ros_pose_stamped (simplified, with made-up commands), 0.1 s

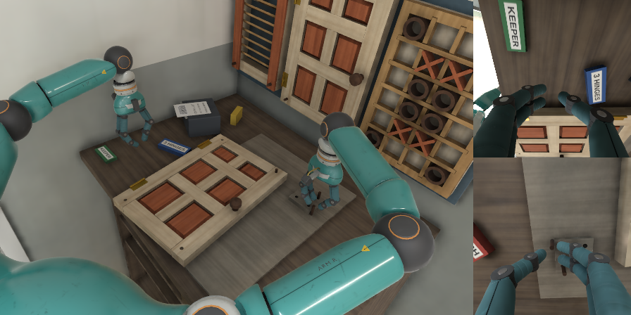R 555 -366 59, -1 -1 -100, 54 84 -1, 16, tips 0 -18 145, 12 15 147, -12 16 147. L 621 169 84, -12 -18 -98, 85 -52 -1, 18, tips 0 18 146, 12 -17 147, -12 -17 147. Base. Camera -128 -286 742, 75 16 -65, 25 -97 6
right_pose: {position: {x: 0.5554, y: -0.3662, z: 0.0593}, orientation: {x: -0.281, y: -0.960, z: 0.004, w: 0.004}}
right_gripper: {position: 0.0163}
right_thumb: {thumb_x: 0.0000, thumb_y: -0.0175, thumb_z: 0.1454}
right_index: {index_x: 0.0115, index_y: 0.0154, index_z: 0.1468}
right_middle: {middle_x: -0.0115, middle_y: 0.0162, middle_z: 0.1468}
left_pose: {position: {x: 0.6214, y: 0.1689, z: 0.0835}, orientation: {x: 0.868, y: 0.486, z: -0.094, w: 0.050}}
left_gripper: {position: 0.0179}
left_thumb: {thumb_x: 0.0000, thumb_y: 0.0180, thumb_z: 0.1456}
left_index: {index_x: 0.0115, index_y: -0.0167, index_z: 0.1465}
left_middle: {middle_x: -0.0115, middle_y: -0.0173, middle_z: 0.1467}
base: {forward: 0.0000, left: 0.0000, turn_left: 0.000}

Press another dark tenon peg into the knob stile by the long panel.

right_pose: {position: {x: 0.5554, y: -0.3662, z: 0.0503}, orientation: {x: -0.282, y: -0.960, z: 0.004, w: 0.004}}
right_gripper: {position: 0.0162}
right_index: {index_x: 0.0115, index_y: 0.0158, index_z: 0.1469}
right_middle: {middle_x: -0.0115, middle_y: 0.0163, middle_z: 0.1467}
left_pose: {position: {x: 0.6212, y: 0.1688, z: 0.0835}, orientation: {x: 0.868, y: 0.486, z: -0.094, w: 0.050}}
left_gripper: {position: 0.0181}
left_thumb: {thumb_x: 0.0000, thumb_y: 0.0179, thumb_z: 0.1451}
left_middle: {middle_x: -0.0115, middle_y: -0.0166, middle_z: 0.1470}
base: {forward: 0.0002, left: 0.0000, turn_left: 0.000}
